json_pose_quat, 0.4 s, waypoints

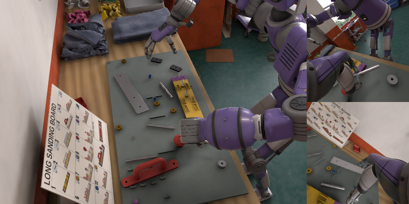R 505 -169 195, 0 0 -100, 100 0 0, 96, tips 15 -12 123, 21 106 124, 4 106 125, -13 107 122. L 453 247 86, -4 -6 -100, 50 87 -7, 0, tips 18 -36 106, 19 -55 108, 6 -44 63, -10 -42 56. Base. Camera 695 852 915, -9 -71 -70, -98 19 -7
{"right": {"position": [0.505, -0.169, 0.195], "rotation": [0.001, -0.706, -0.708, -0.002], "gripper": 0.096, "thumb": [0.015, -0.012, 0.123], "index": [0.021, 0.106, 0.124], "middle": [0.004, 0.106, 0.125], "ring": [-0.013, 0.107, 0.122]}, "left": {"position": [0.453, 0.247, 0.086], "rotation": [0.010, -0.257, -0.966, 0.033], "gripper": 0.000, "thumb": [0.018, -0.036, 0.106], "index": [0.019, -0.055, 0.108], "middle": [0.006, -0.044, 0.063], "ring": [-0.010, -0.042, 0.056]}, "base": [0.000, 0.000, 0.000]}

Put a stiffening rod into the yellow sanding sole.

{"left": {"position": [0.452, 0.205, 0.092], "rotation": [-0.001, 0.005, -0.999, 0.037], "thumb": [0.018, -0.040, 0.105], "index": [0.020, -0.050, 0.106]}}
